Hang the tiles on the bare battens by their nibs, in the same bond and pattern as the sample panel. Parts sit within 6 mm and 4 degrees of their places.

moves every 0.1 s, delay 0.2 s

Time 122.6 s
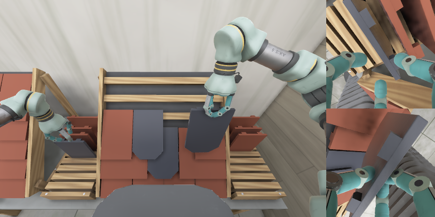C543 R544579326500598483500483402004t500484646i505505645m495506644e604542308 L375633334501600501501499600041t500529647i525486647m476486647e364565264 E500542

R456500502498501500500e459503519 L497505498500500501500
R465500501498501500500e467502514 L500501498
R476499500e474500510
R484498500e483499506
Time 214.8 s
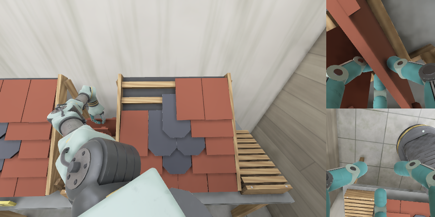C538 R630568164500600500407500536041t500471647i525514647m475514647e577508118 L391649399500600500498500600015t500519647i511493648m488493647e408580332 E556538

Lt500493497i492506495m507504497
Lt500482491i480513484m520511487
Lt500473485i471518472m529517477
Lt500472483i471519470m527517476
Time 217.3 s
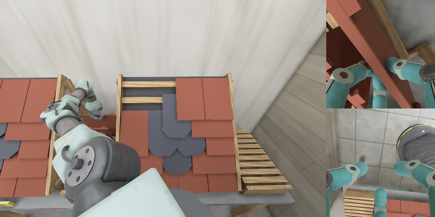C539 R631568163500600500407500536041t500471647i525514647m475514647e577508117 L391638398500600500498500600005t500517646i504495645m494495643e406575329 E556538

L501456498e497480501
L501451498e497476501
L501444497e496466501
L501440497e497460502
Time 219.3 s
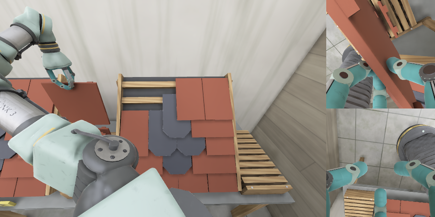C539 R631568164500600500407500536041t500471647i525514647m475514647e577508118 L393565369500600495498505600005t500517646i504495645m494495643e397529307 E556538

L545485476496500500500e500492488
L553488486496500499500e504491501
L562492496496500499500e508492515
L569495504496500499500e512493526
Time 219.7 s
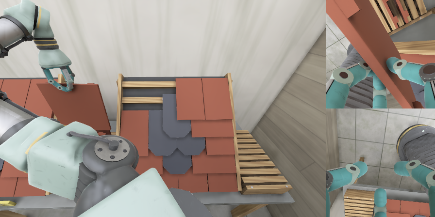C538 R631568164500600500407500536041t500471647i525514647m475514647e577508118 L403561358500600491498509600005t500517646i504495645m494495643e394526298 E556538

L574497508496500500500e516493534
L576498510496500500500e520491538
L576499509e523492541
L576499508497499499500e525497544
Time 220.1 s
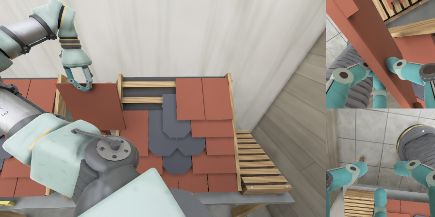C539 R631568164500600500407500536041t500471647i525514647m475514647e577508118 L427561360499599486498514599005t500517646i504495645m494495643e398524307 E556538

L574500507497499499500e527499545
L570500506496499499500e529502546
L562500504e528504542
L554499503497500499500e526507538
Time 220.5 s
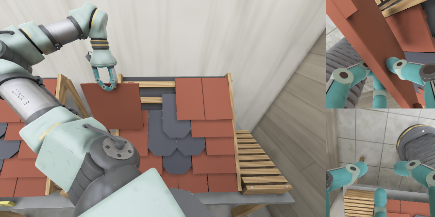C539 R630568164500600500407500536041t500471647i525514647m475514647e577508118 L450563363499599483498517599005t500517646i504495645m494495643e406523321 E556538

L544498502e523508532
L535497501498500499500e520507526
L525497500e516505519
L517496499e511503512
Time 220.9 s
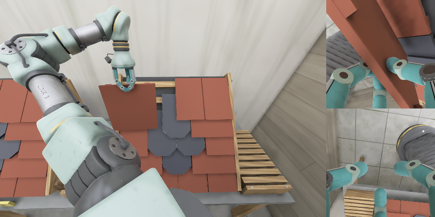C539 R630568164500600500407500536041t500471647i525514647m475514647e576508117 L465564364500598480498520598005t500517646i504495645m494495644e413526332 E556538

Le507501507
Le504499503
Le502497501
hold
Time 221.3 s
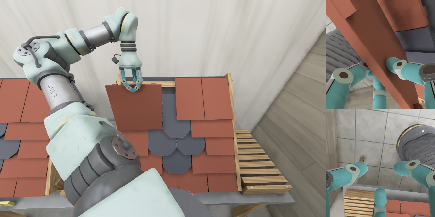C539 R630568163500600500407500536041t500471647i525514647m475514647e576508117 L470565365500598480498520598005t500517646i504495645m494495644e416527335 E556538

hold
hold
hold
hold
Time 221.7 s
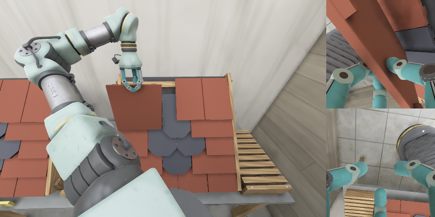C539 R630568164500600500407500536041t500471647i525514647m475514647e576508117 L470565365500598480498520598005t500517646i504495645m494495644e416528336 E556538

L500494497
L500494496
hold
hold
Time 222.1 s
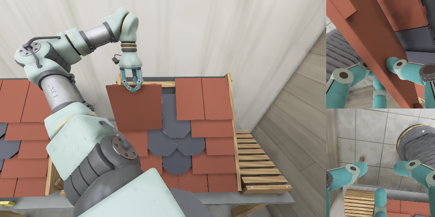C539 R630568164500600500407500536041t500471647i525514647m475514647e576508117 L470565365500598480498520598005t500517646i504495645m494495644e416528336 E556538

hold
hold
L499496497
L499499498
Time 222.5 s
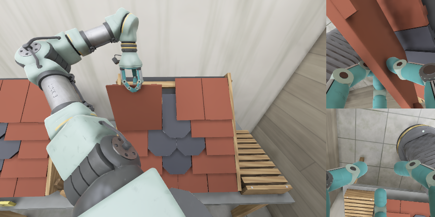C539 R630568164500600500407500536041t500471647i525514647m475514647e576508117 L470565364500598480498520598005t500517646i504495645m494495644e416528336 E556538

L498506498
L498512499
L498516504
L498516510
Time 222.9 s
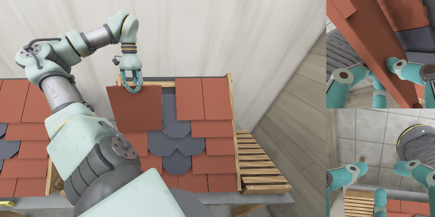C539 R630568164500600500407500536041t500471647i525514647m475514647e576508117 L470568364500598480498520598005t500517646i504495645m494495644e415530336 E556538

L498514519502500499500
L498512527504500499500
L499511533505500500500
L499511536507500500500
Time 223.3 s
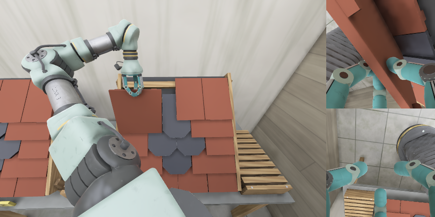C539 R630568164500600500407500536041t500471647i525514647m475514647e576508118 L469574370501598481498519598004t500517646i504495645m494495643e416533338 E556538

L499513537507500501500
L499515537508500500500
L499517536507500500500
L499517534507500500500t500470481i472519472
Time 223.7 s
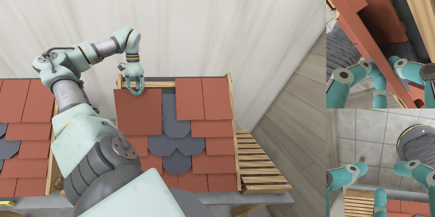C539 R630568164500600500407500536041t500471647i525514647m475514647e576508118 L469579382501599486498514599006t500520648i504496645m494496643e419536342 E556538

L499517531507500500500
L499517528508500500500
L500517525509500501500i472519473
L500516522511500501500
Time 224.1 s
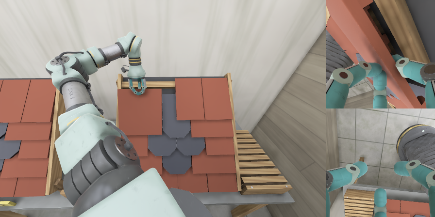C539 R630568164500600500407500536041t500471647i525514647m475514647e576508118 L469586392501599489498511599008t500522648i503494645m494495643e422540346 E556538

L500513518512500501500
L500511515513500500500
L500508511513500500500m526519478
L500506508513500500500
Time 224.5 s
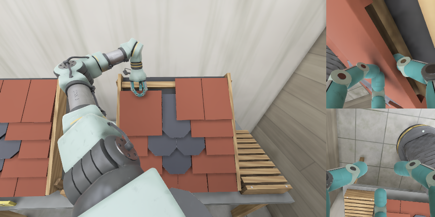C538 R630569164500600500407500536041t500471647i525514647m475514647e576508118 L469591397501600493498507600013t500524649i503491645m494492643e424543348 E556538

L500504505513500501500
L500502504512500501500
L500500503
L500499502
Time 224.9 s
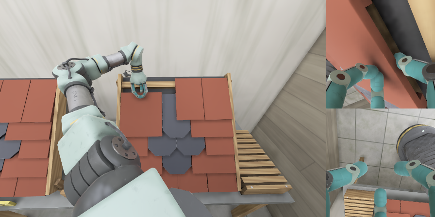C538 R630568164500600500407500536041t500471647i525514647m475514647e576508118 L469595399501600500498500600017t500527650i502489645m493490643e422544347 E556538

L500498502508500500500
hold
hold
hold
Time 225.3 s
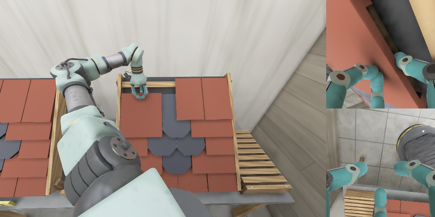C538 R630569164500600500407500536041t500471647i525514647m475514647e576508118 L469596399500600502498498600018t500527650i502489645m494490643e421544346 E556538

hold
L499498502t500465480i474521476m524518480
Lt500478489i490511490m509509493
Lt500495495i511498499m491498501
L500497502505500501500t500502497i519494502m484494504
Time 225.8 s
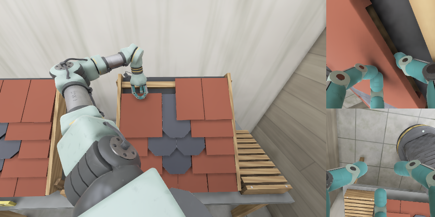C538 R630569164500600500407500536041t500471647i525514647m475514647e576508118 L469596399501600503498497600019t500527650i503487645m493489643e421544346 E556538

Li518495502m482495504
Lt500503498i516500502m484496503
Lt500503499i508502501m493501501
Li503502500m499502500
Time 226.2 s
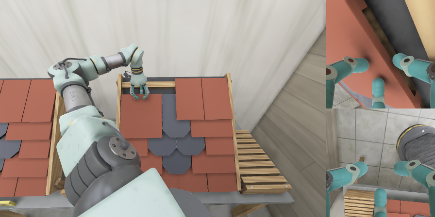C538 R630569164500600500407500536041t500471647i525514647m475514647e576508119 L469595400500600507498493600039t500527646i522483646m476484647e420543346 E556538

L499499499i500501500
L499495498t500504501
L498490495t500505501
L495484491
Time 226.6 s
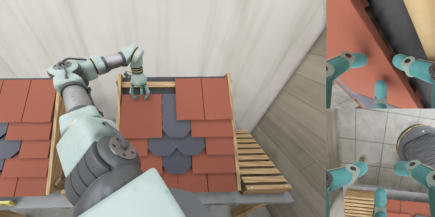C538 R630569164500600500407500536041t500471647i525514647m475514647e576508119 L469595400500600508498492600041t500528646i525486646m475486647e420543346 E556538

L490481485t500501500
L483480478t500498500e484486483
L475484472
L466492467499500500500
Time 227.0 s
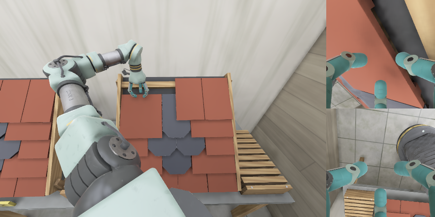C539 R630568164500600500407500536041t500471647i525514647m475514647e576508118 L467590397500600507498493600042t500530646i525486646m475486647e418539342 E556538

L457502463
L450513460498499500500
L445521458e461497449
L443526458498500499500
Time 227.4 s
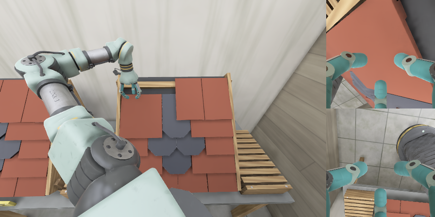C538 R630568164500600500407500536041t500471647i525514647m475514647e576508118 L457589388500600507499493600041t500529646i525486646m475486647e411536335 E556538

L442528461498500499500
L442531466498500500500
L442534471498500500500
L442538476498500500500e481511463
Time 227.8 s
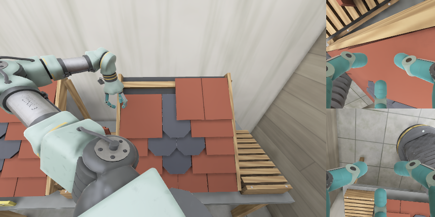C538 R630568164500600500407500536041t500471647i525514647m475514647e577508118 L438598375500600505498495600041t500529646i525486646m475486647e397535315 E556538

L441541481498500500500e483516468
L441544486
L441545489498500501500
L441547490
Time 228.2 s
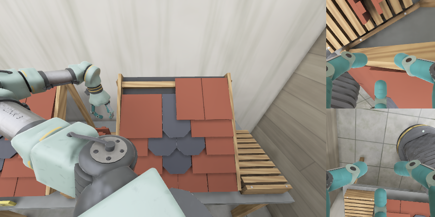C538 R630568164500600500407500536041t500471647i525514647m475514647e577508119 L422608369501600503498497600041t500529646i525486646m475486647e393537306 E556538

L444546491
L449545492499500500500
L457541493e495524494
L465535494499500500500e497521498
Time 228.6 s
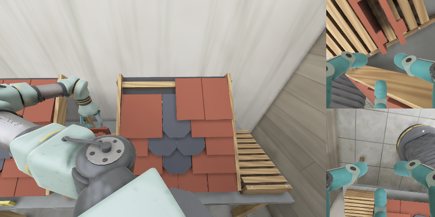C538 R630568164500600500407500536041t500471647i525514647m475514647e577508118 L403625366500600501498499600041t500529646i525486646m475486647e389545300 E556538

L475527495e498518500
L483519497e499513501
L491512498500500501500
hold
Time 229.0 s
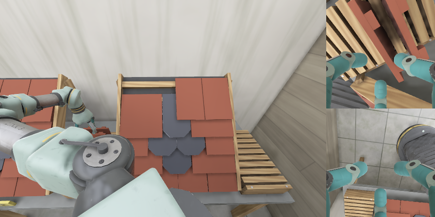C538 R630568164500600500407500536041t500471647i525514647m475514647e577508119 L394634364501600500498500600041t500529646i525486646m475486647e388550299 E556538

hold
hold
hold
hold
hold
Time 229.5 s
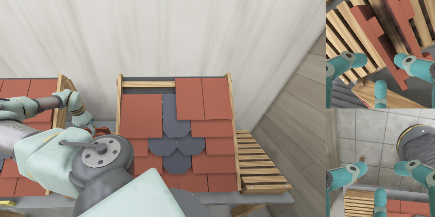C538 R630568164500600500407500536041t500471647i525514647m475514647e577508119 L392637364500600500498500600041t500529646i525486646m475486647e388552299 E556538

L500499501
L500499502
hold
hold
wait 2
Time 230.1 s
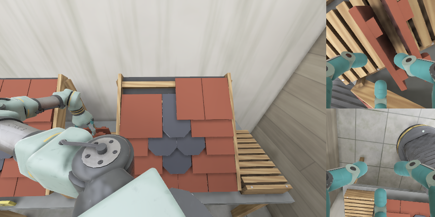C538 R630568164500600500407500536041t500471647i525514647m475514647e577508119 L392637365500600500498500600041t500529646i525486646m475486647e388552299 E556538

L499501499t500496500i496502500m504502500
L498503499
L498506500t500496500i496502500m504502500
L499509500i497502499m504502499
L500512500t500490496i487507494m513508494
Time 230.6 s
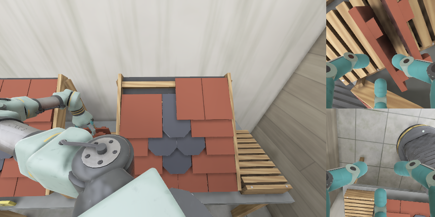C538 R630568164500600500407500536041t500471647i525514647m475514647e577508119 L392637365500600500498500600034t500525646i522487646m478487647e388552300 E556538

L500515499t500498499i497502499m503502499
L500517499t500493498i492505497m509505497
L500517499t500504502i506497503m494496503
L500516499t500504502
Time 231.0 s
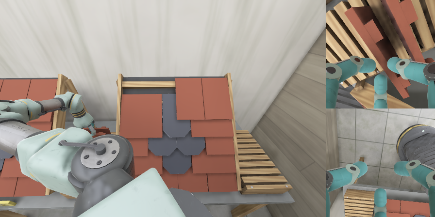C538 R630568164500600500407500536041t500471647i525514647m475514647e577508119 L392642365500600500498500600018t500519644i514492644m486492644e389555301 E556538

L500513500t500505502i507496503m492496503
L500510500t500502501m497498501
L500507500i501499501
hold
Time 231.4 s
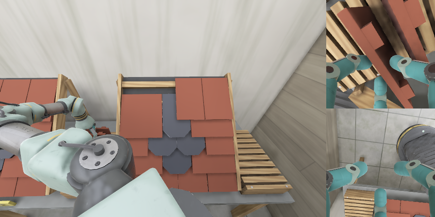C538 R630568164500600500407500536041t500471647i525514647m475514647e577508119 L392647365500600500498500600029t500523646i520489646m480488647e389557302 E556538

hold
hold
hold
Lt500495500i495503500m504503500
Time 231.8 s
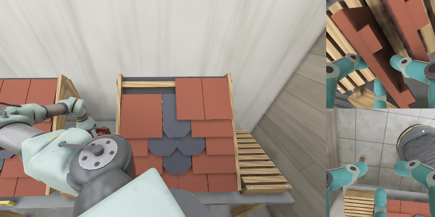C538 R630568164500600500407500536041t500471647i525514647m475514647e577508119 L392648365500600500498500600030t500523647i520488647m480488647e389558302 E556538

hold
Lt500495500i495503500m504503500
Lt500495500i495503500m504503500
Lt500495500i495503500m504503500
